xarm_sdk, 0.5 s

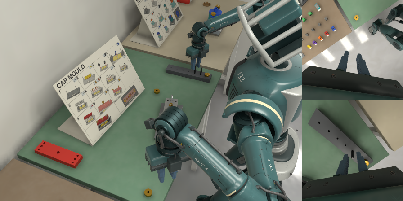R 379 -343 67, 0 -1 -100, -51 -86 0, 24. L 220 479 301, 0 0 -100, -72 -70 0, 24. Base. Camera 61 967 1046, 29 -68 -68, -92 -40 1
right.set_servo_cartesian([379.5, -343.0, 67.0, 179.8, -0.3, -30.6])
right.set_gripper_position(184)
left.set_servo_cartesian([220.0, 479.4, 301.4, 180.0, -0.2, -45.8])
left.set_gripper_position(187)
base.move(0.0, 0.0, 0.0)

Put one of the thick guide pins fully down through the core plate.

right.set_servo_cartesian([379.6, -343.0, 66.9, 179.9, -0.1, -30.6])
right.set_gripper_position(0)
left.set_servo_cartesian([219.9, 479.3, 301.2, 179.9, -0.2, -45.8])
base.move(-0.2, -0.1, 0.0)
